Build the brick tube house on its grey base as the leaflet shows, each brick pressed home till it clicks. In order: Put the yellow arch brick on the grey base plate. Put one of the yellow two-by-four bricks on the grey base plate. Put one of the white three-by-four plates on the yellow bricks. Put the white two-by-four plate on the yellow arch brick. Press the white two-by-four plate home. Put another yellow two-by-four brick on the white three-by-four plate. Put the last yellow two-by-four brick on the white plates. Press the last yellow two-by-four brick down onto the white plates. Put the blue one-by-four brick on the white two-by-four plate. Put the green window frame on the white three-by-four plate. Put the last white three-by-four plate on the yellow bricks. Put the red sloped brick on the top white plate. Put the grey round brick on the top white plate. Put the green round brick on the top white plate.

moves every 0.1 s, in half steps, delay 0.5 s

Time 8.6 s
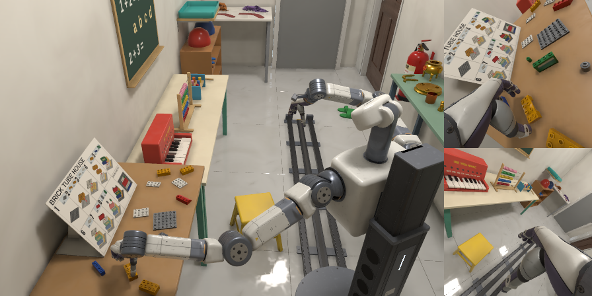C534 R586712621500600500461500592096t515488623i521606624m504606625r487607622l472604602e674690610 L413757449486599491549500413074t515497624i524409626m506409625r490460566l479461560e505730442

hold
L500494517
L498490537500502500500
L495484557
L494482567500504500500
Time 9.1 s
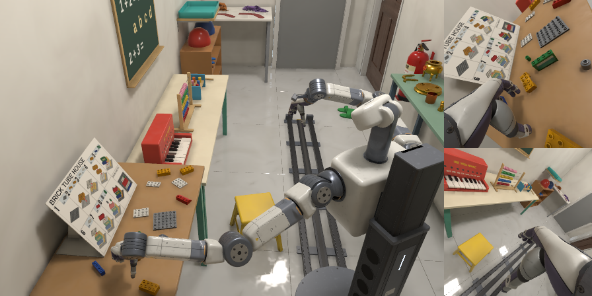C534 R586712621500600500461500592096t515488623i521606624m504606625r487607622l472604602e674690610 L413759449485599491550500413074t515497624i524409626m506409625r490460566l479461560e505731443

L495496554
L498512531
L499520513
L499514504
L500506500
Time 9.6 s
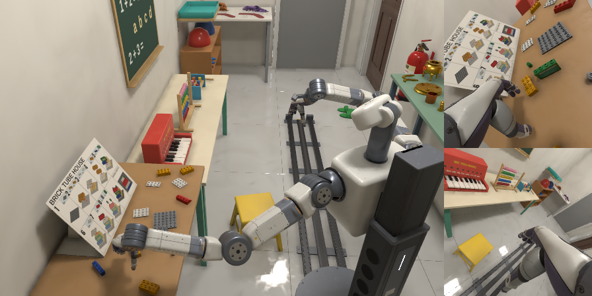C534 R586712621500600500461500592096t515488623i521606624m504606625r487607622l472604602e674690610 L412756457485598491549500413074t515497624i524409626m506409625r490460566l479461560e505732444

hold
hold
L500500500
hold
hold
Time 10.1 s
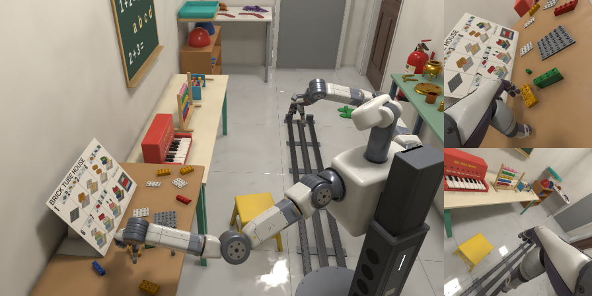C534 R586712621500600500461500592096t515488623i521606624m504606625r487607622l472604602e674690610 L411758464485599491548500412074t515497624i524409626m506409625r490460566l479461560e504733445

L499494513504500496500
L496490527508500489500
L494486541510502481500
L494486544510500479500
L495496531508498486500
L497510514506498491500
L499516504
L499510501
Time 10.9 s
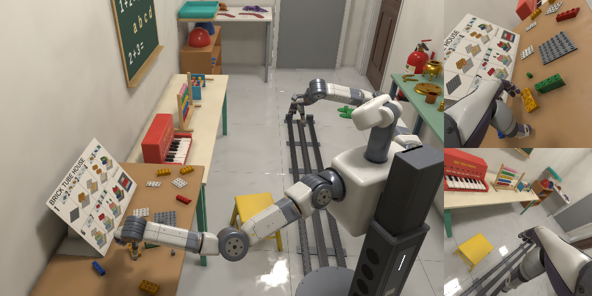C534 R586712621500600500461500592096t515488623i521606624m504606625r487607622l472604602e674690610 L411757467490599495547500412074t515497624i524409626m506409625r490460566l479461560e503731447

L501506501
hold
hold
hold
hold
